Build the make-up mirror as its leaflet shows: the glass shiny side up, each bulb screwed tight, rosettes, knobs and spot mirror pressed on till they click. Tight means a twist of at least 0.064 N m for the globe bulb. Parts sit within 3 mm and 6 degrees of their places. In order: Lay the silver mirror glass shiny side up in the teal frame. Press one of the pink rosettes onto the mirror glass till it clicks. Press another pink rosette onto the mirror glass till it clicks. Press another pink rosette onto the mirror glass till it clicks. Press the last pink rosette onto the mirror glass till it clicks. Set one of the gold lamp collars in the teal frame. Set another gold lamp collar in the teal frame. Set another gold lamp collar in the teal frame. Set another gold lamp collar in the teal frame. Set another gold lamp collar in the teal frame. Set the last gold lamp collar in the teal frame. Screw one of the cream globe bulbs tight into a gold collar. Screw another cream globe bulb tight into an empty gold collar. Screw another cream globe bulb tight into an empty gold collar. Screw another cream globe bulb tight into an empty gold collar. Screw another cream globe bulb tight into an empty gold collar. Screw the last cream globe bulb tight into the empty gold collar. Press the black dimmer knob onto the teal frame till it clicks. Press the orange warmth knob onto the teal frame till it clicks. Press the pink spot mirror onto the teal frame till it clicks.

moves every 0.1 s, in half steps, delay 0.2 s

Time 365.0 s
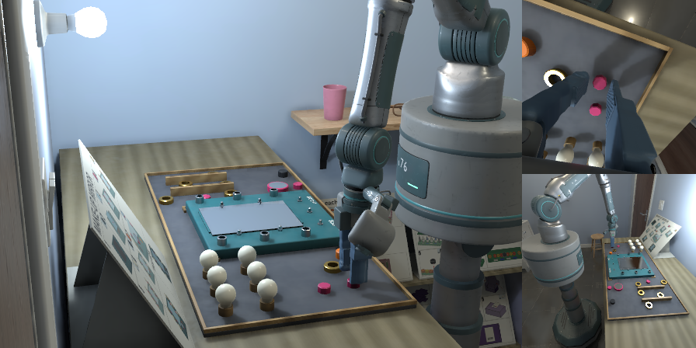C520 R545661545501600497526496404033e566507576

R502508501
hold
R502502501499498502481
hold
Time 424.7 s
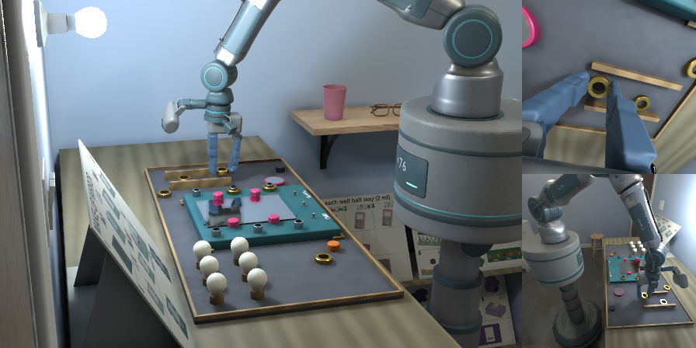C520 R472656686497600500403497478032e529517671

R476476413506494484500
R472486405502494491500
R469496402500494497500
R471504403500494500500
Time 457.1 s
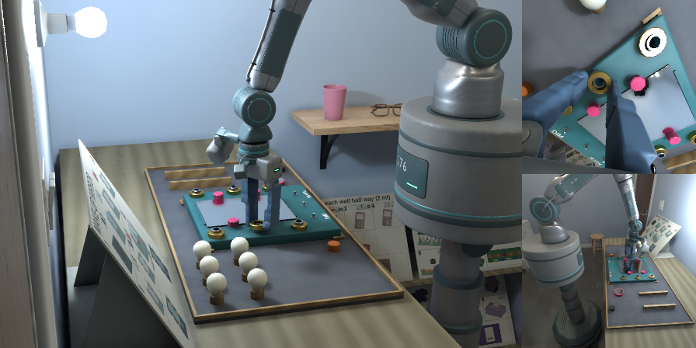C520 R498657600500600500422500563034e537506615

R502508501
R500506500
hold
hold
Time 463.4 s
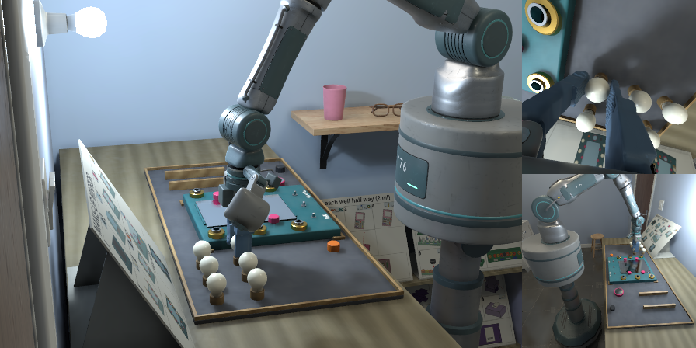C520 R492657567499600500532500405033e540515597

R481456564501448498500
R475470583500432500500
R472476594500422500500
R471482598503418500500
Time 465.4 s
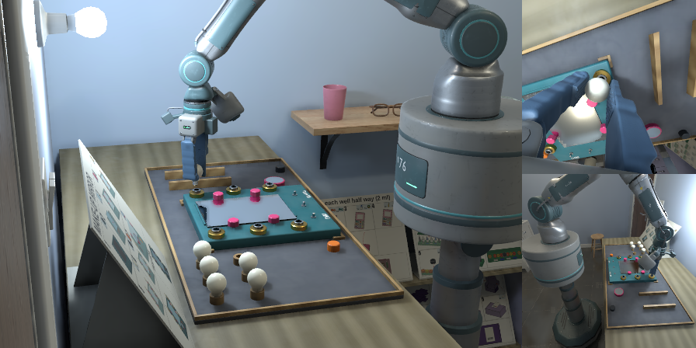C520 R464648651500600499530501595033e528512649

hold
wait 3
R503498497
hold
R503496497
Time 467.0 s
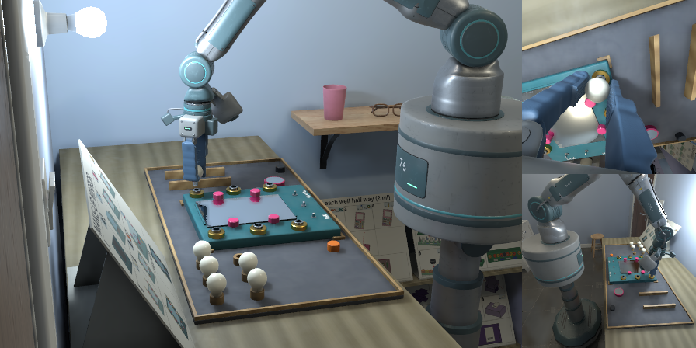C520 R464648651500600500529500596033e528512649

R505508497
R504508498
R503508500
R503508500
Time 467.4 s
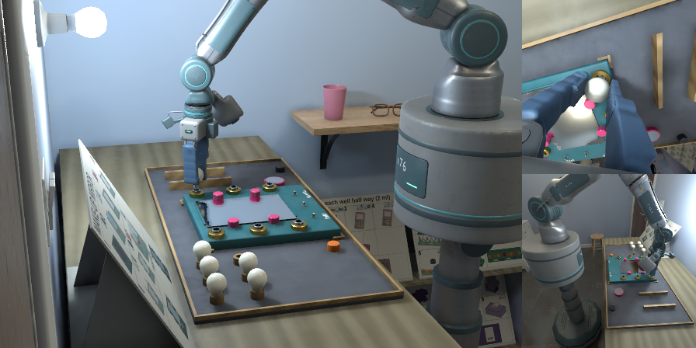C520 R464650651500600500529500596033e528513648

R503508500
R503504500500500500500
hold
hold
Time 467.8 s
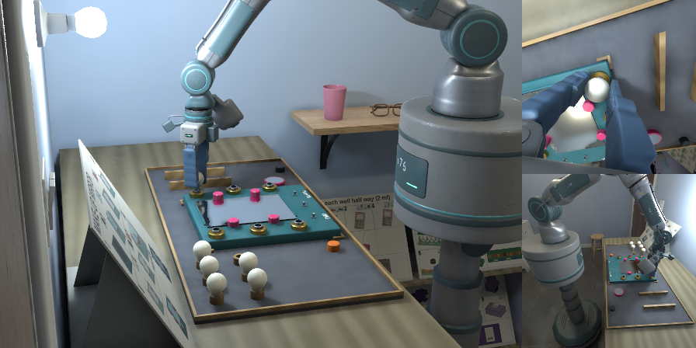C520 R464652651500600500529500596033e527515649

R507502498500530500500
R509502495500562500500
R512502492498586499500
R513502487498604499500
R511502486498614499500
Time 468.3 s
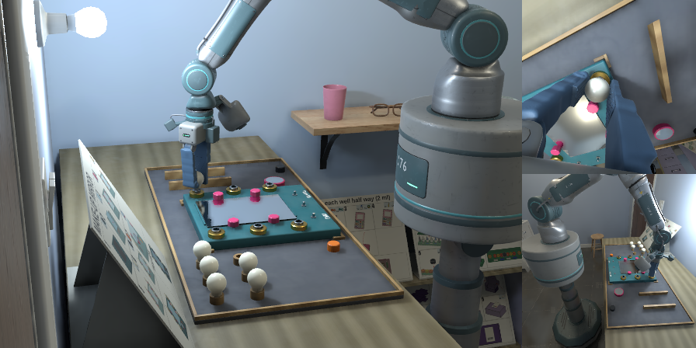C520 R465652651499600500549500587033e527515648

R508502484498614499500
R504502483498614499500
R501502483497614500500
R497502485497614500500
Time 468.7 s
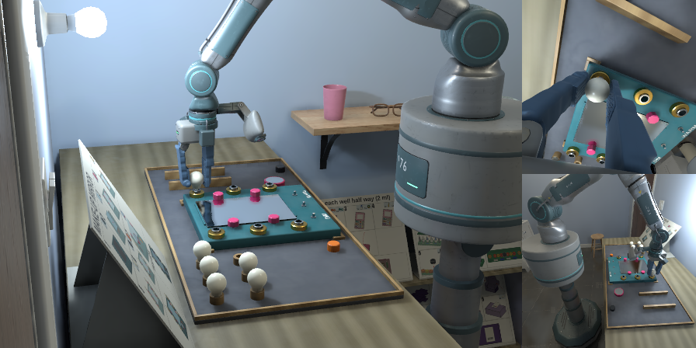C520 R467652648500600501597500523033e527514647

R494502485499614502500
R490502487499614502500
R488502490499614502500
R487502494499614502500
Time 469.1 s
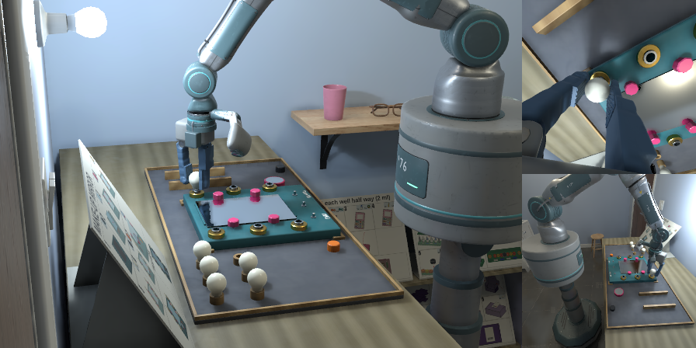C520 R467653645501600501581500441033e527514644

R485502496499614502500
R486502501499614502500
R486502504500614503500
R488502508500614503500
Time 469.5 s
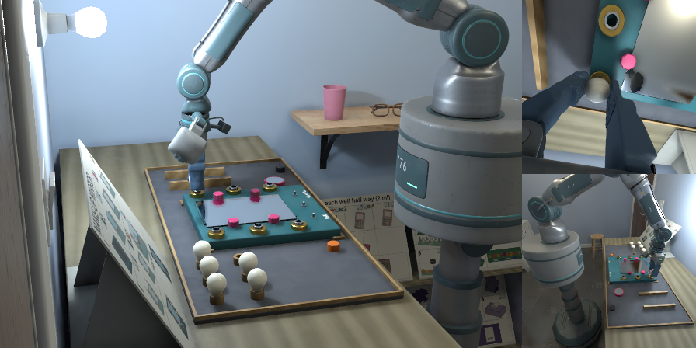C520 R464653643501600500508500400033e526517644

R490502510500614503500
R491502514500616503500
R496502515502616501500
R499502517502614501500
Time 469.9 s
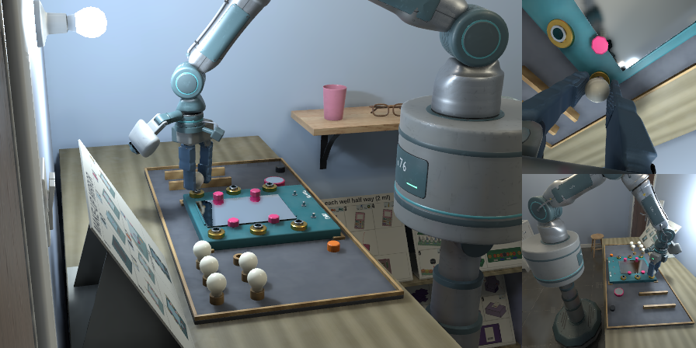C520 R460653644501600500430501429033e525519645

R502502517502614501500
R507502516500614500500
R510502516500614500500
R513502513501614498500
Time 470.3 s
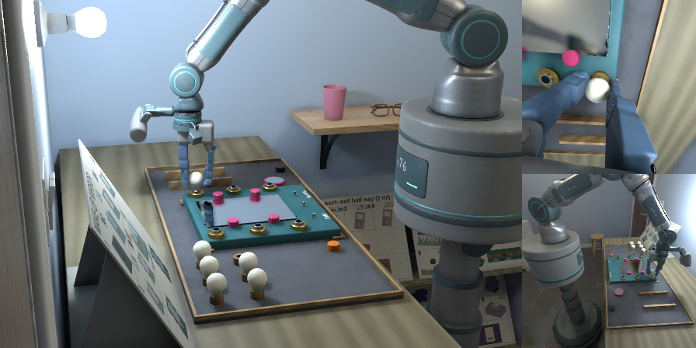C520 R459653647500600499400500508033e525519647

R514502511501610498500
R515502507501596498500
R515502504501574498512
R509502502501542498500
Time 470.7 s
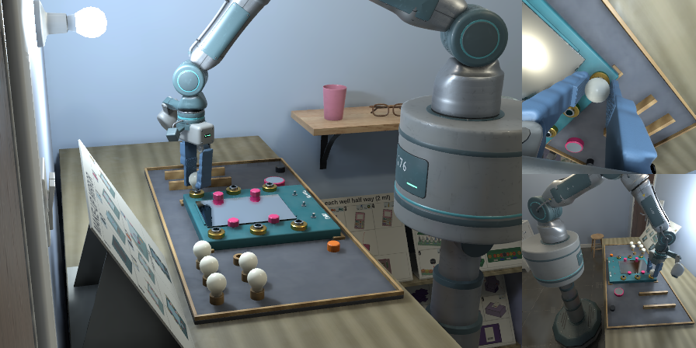C520 R461653650500600499440501580033e525518649

hold
R504498498
R504494498500498500500
R502496501500488500500
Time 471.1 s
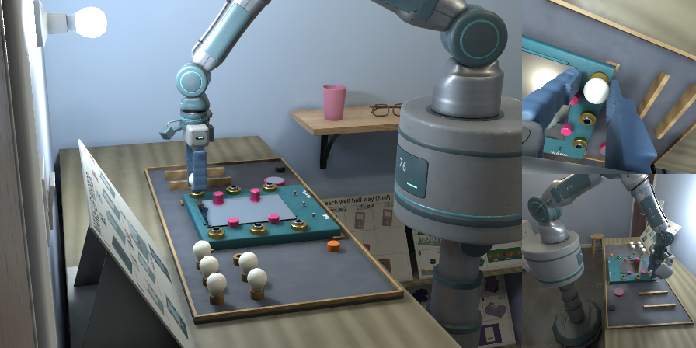C520 R462654651500600500472500596045e525518649

R496496505500474500500
R490496500500442500500
R487498494500410500500
R487498487502396501500
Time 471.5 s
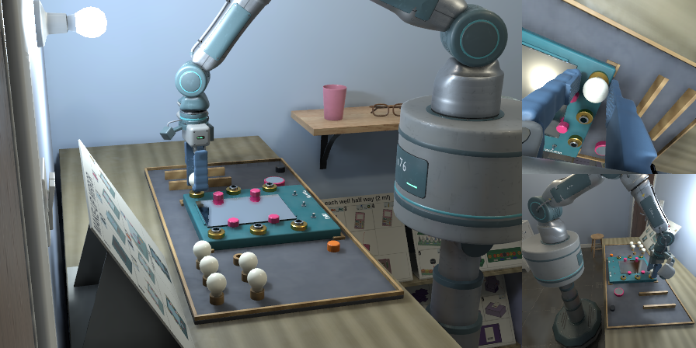C520 R461654652500600500462500593045e525518649

R491498482502396501500
R494496479500396500500
R498496480500396500500
R501496480499396502500
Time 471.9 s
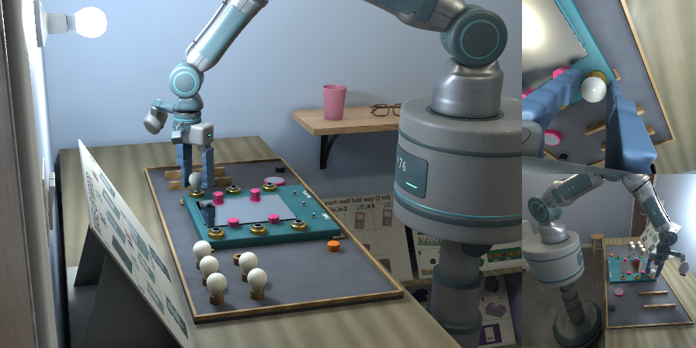C520 R458654650500600500410500544045e524520648

R505496478499396502500
R509498479500396500500
R514498480500396500500
R518498484500396500500
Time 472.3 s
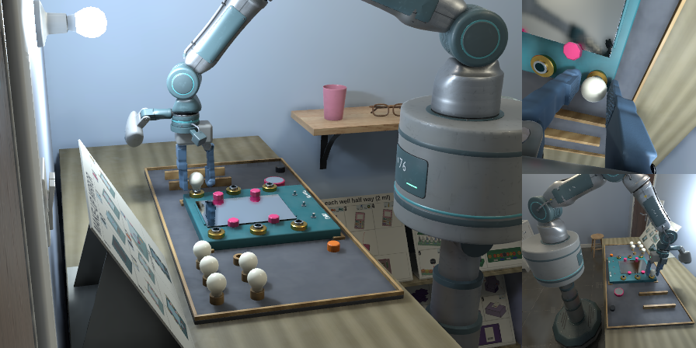C520 R458653645501600500406500466045e524520645

R520496488500396500500
R522496492500396500500
R522496495498394499500
R521498499498394499500
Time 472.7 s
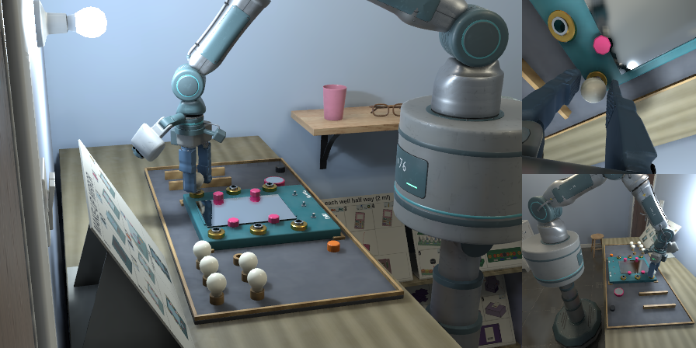C520 R461654642500600501458501409045e525518643

R520498504500396500500
R522498508500396500500
R520496511500398500500
R514496511500406500500
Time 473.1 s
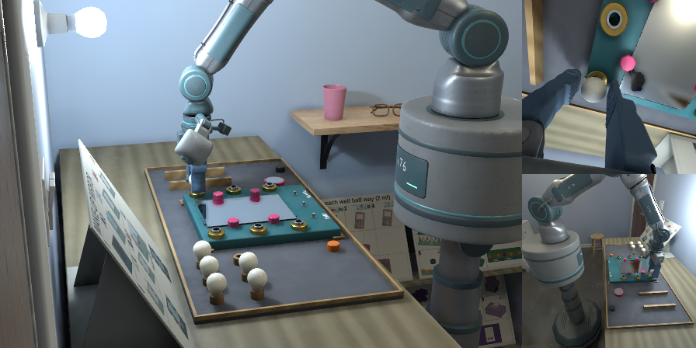C520 R465654642500600500536500407045e526516643

R508498512501418498485
R502498510501450498500
R498498506
hold
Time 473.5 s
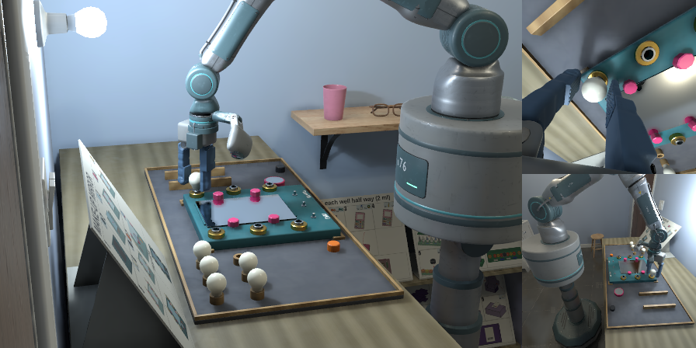C520 R468653645500600500588500453045e527514645

hold
hold
R499498494500526500500
R496498492500556500500
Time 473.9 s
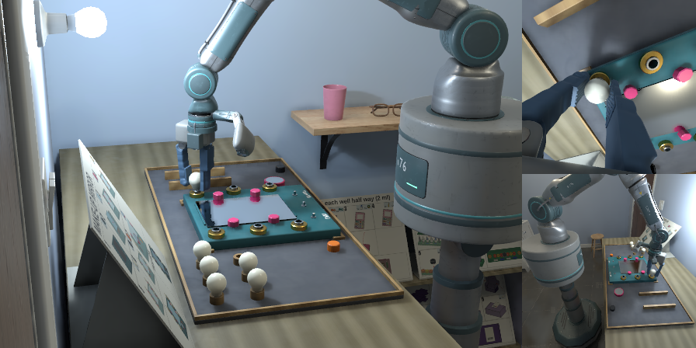C520 R467653645500600500592499460032e527515645

R493498489500580500500
R490498490500596500500
R488498493499604502500
R487498494500604503500
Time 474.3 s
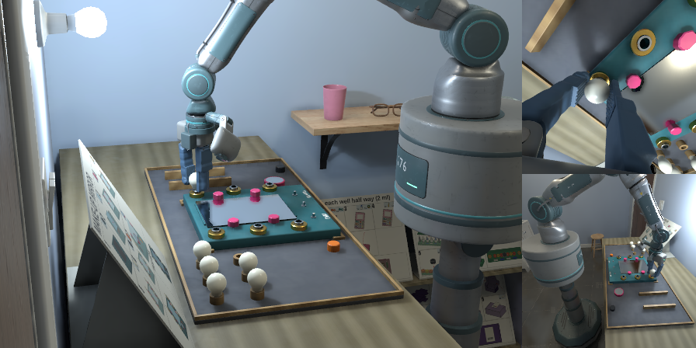C520 R466654644501600500564499423032e527515644

R486498499500604503500
R486498501499604502500
R486498504499604502500
R489498507500604503500
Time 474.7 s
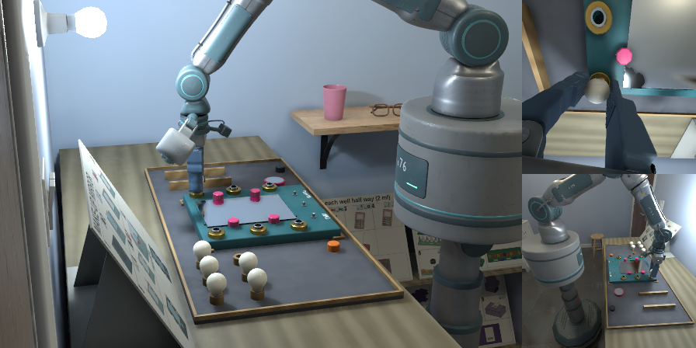C520 R463654643501600500490500401032e526517644

R490498510500604503500
R493498512502604501500
R496498515502602501500
R499498514502602501500
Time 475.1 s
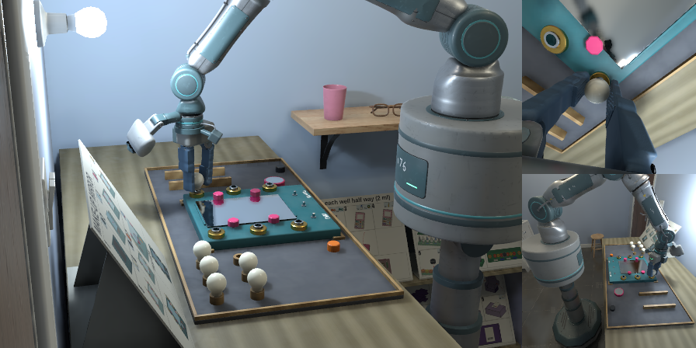C520 R460654644501600500422500438032e525519645

R500498516502604501500
R504498517500604500500
R509498515500604500500
R510498513503600500500
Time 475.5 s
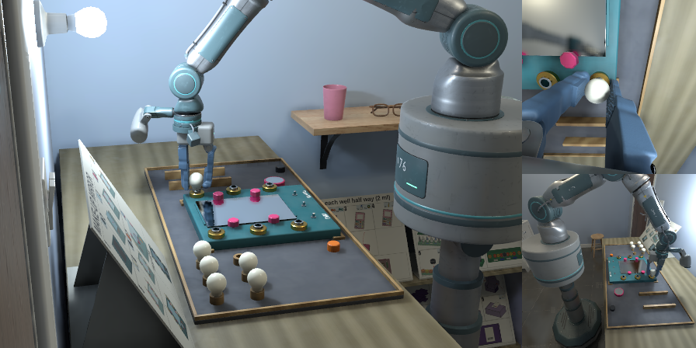C520 R459654647501600499401501512032e524520646

R511498512503584500500
R511498506500566500513
R507498504500536500500
R504498501501510498500
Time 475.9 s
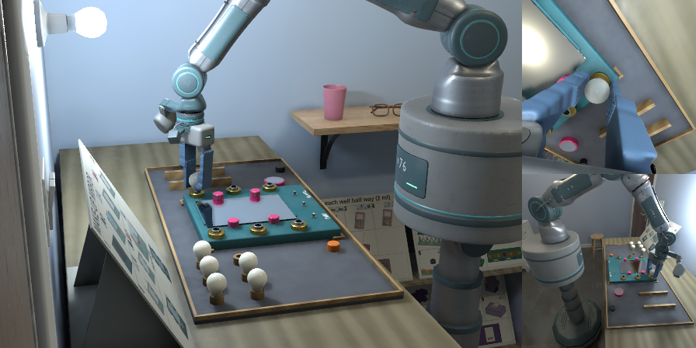C520 R460654650500600499431501573032e525519648

hold
hold
R500496500502488501500
R496496502502472501500
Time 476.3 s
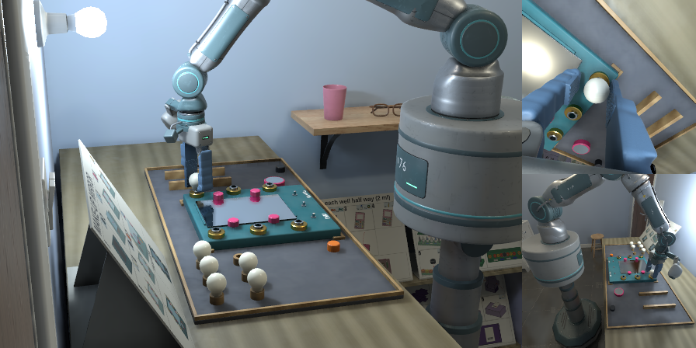C520 R461654651501600500439501580045e525519648

R491498495500440500500
R489498488500410500500
R491496482500396500500
R497496479500394500500
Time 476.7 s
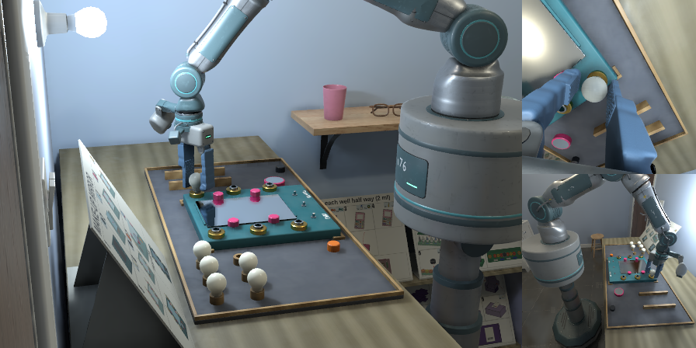C520 R459654650501600500417501555045e524520648

R501496477499394502500
R505496478499396502500
R509496479499396502500
R512498482500394500500
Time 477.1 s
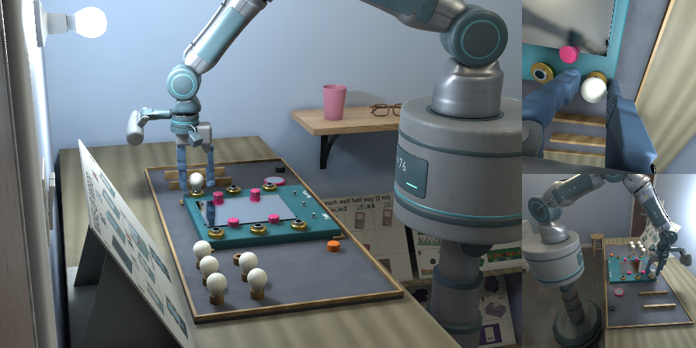C520 R458654646501600500402501478045e524521646

R518498484500394500500
R520498488500394500500
R520496491500394500500
R522496495500396500500
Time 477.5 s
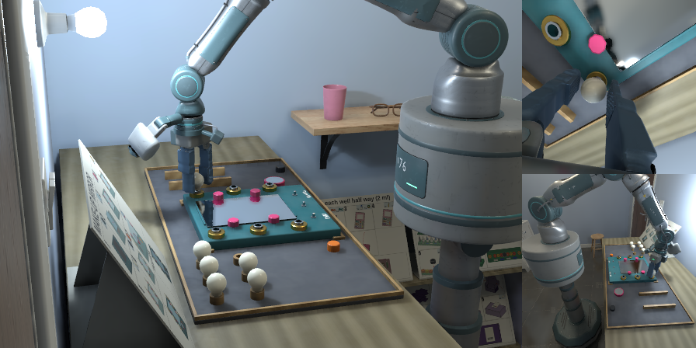C520 R460654642500600500448500414045e525519643

R523496498500396500500
R523498503500394500500
R522498508500394497500
R520496511500396497500
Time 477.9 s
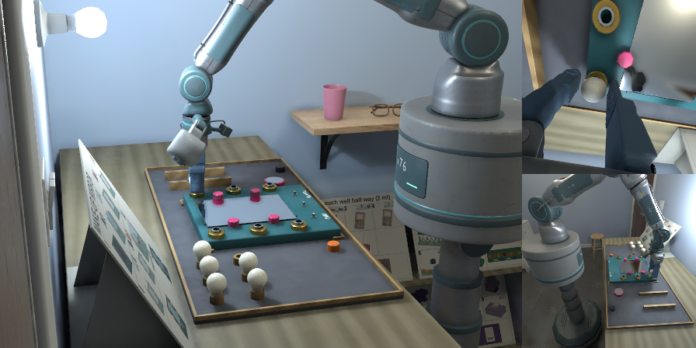C520 R465654642500600500526500403045e526516643

R514496511500404500500
R508498512500418500484
R502498510501450498500
R498498506
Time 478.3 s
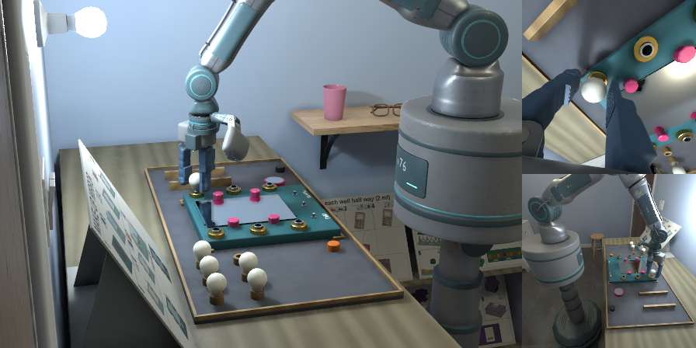C520 R468654644500600500585500447045e527514644

hold
R501498498500506500500
R498498496500528500500
R496498492500556500500
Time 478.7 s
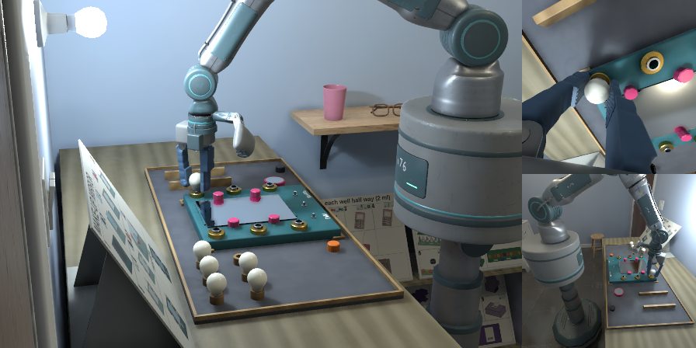C520 R467654645501600500592499460032e527515645

R493498489500582500500
R490498490499598502500
R488498493499606502500
R487498494499608502500
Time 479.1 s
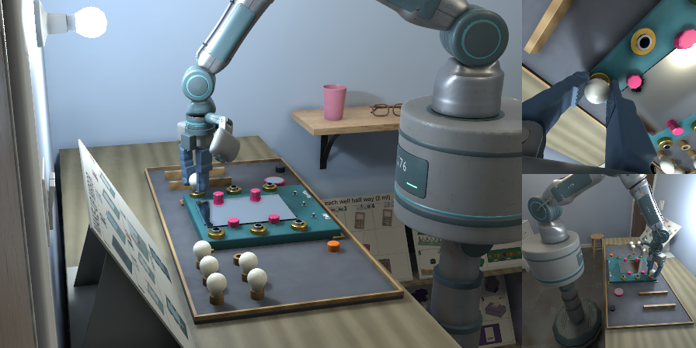C520 R466654644501600500563500422032e526516644

R486498499500606503500
R486498501500606503500
R488498505499606502500
R488498508500606500500
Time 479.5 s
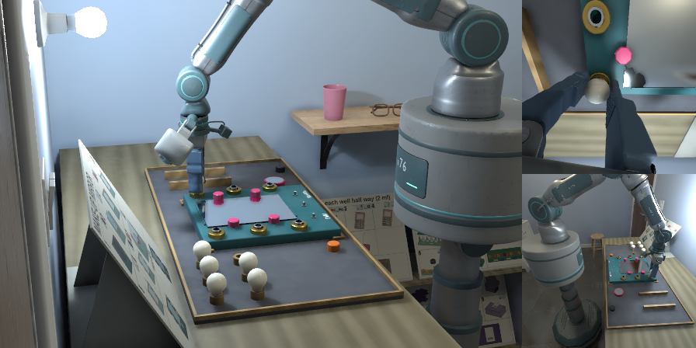C520 R463654643501600500486500401032e525517644

R491498511502606501500
R493498512500606503500
R496498515502606501500
R497498516502606501500
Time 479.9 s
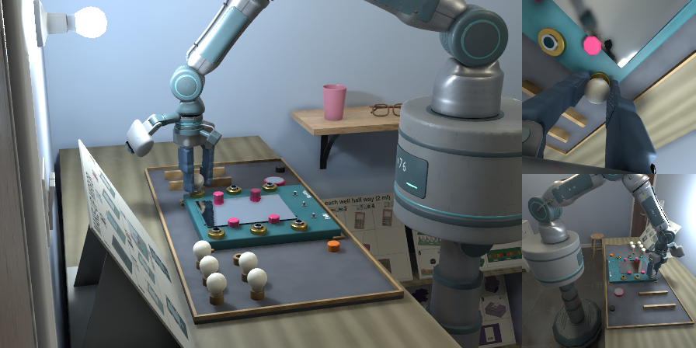C520 R460654644501600499419500442032e525519645

R502498517502606501500
R504498517502606501500
R509498515503606500500
R510498513501602498500
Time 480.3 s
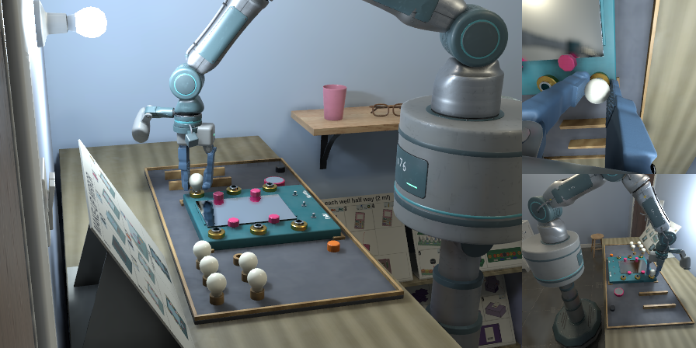C520 R459654648500600499402501519032e524520647

R511498509500578500500
R509498505502550501500
R507498501503524500500
R503498500501508498500
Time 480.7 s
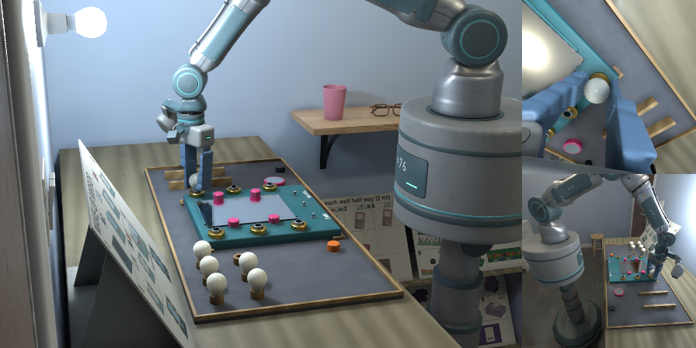C520 R460654650500600499434501575033e525519648

hold
hold
R501496498500500500514
hold
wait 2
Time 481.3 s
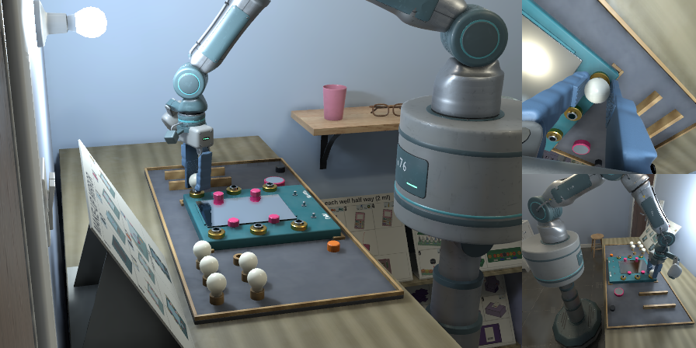C520 R461654651501600500439500579032e525519648

hold
hold
R503498500
R500496503
R499488504
